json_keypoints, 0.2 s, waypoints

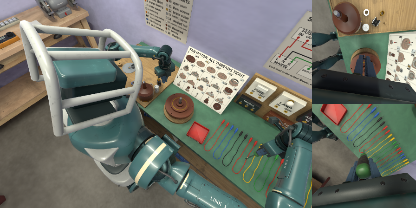R 401 -508 272, 0 0 -100, 89 -46 0, 29. L 454 94 219, 0 0 -100, 95 -30 0, 8. Base. Camera -10 -288 928, 36 37 -85, 67 -74 -3
{"right": {"points": [401.2, -508.3, 391.9, 379.2, -496.9, 272.0, 422.6, -519.2, 271.8]}, "left": {"points": [453.3, 94.0, 338.6, 467.0, 89.4, 218.7, 440.3, 97.9, 218.6]}, "base": [0.0, 0.0, 0.000]}

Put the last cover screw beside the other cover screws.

{"right": {"points": [401.2, -508.2, 392.2, 391.8, -503.4, 272.2, 409.9, -512.7, 272.1]}, "left": {"points": [443.6, 147.2, 338.5, 454.4, 142.7, 218.4, 430.9, 152.4, 218.6]}}
